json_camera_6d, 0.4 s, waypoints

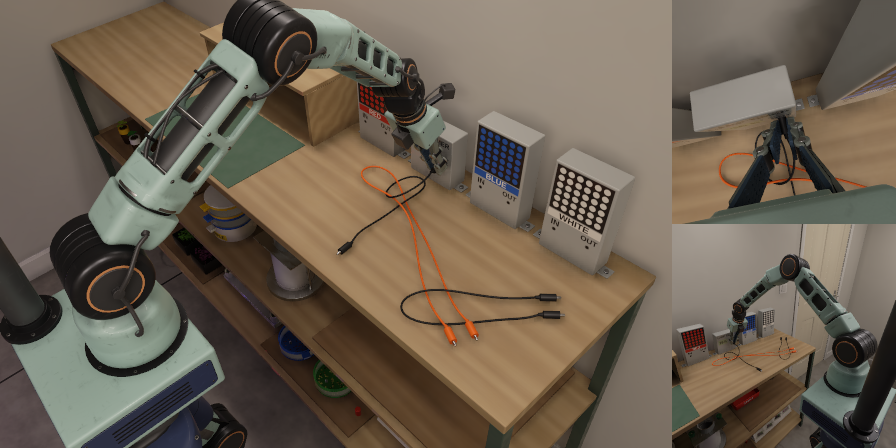R 211 -129 1276, 39 45 80, 65 48 -59, 12. Base. Camera 876, -8 -72 -69
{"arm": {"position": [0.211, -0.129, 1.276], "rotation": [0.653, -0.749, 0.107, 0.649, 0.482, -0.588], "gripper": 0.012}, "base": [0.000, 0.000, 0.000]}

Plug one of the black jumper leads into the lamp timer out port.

{"arm": {"position": [0.210, -0.129, 1.275], "rotation": [0.653, -0.750, 0.106, 0.650, 0.482, -0.588], "gripper": 0.030}, "base": [0.000, 0.000, 0.000]}
